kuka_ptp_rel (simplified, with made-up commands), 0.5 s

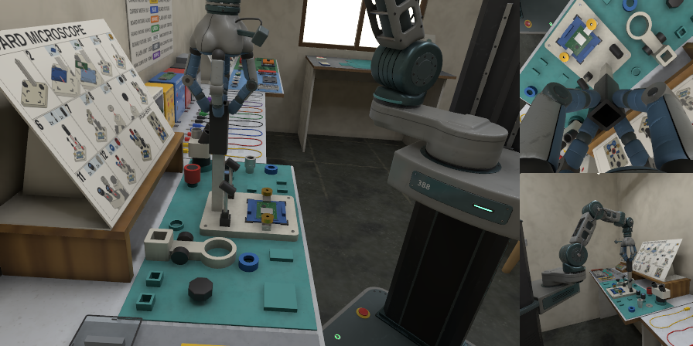R joints 91 -70 24 81 3 75 21, 454 -325 1032, 0 -1 -100, 71 -70 1, 29, tips 0 -23 157, 24 0 157, 0 25 157, -25 0 157. Torso joints 596. Base. Camera 868 204 1215, -64 -63 -43, -72 69 7

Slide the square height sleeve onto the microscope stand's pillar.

PTP_REL {A1 0.99, A2 -1.03, A3 1.40, A4 1.87, A5 -0.51, A6 -3.26, A7 0.57}
GRIP(14.1)
SET_middle({middle_x 0.0, middle_y -1.1, middle_z -0.1})
SET_torso({t1 -6.1})
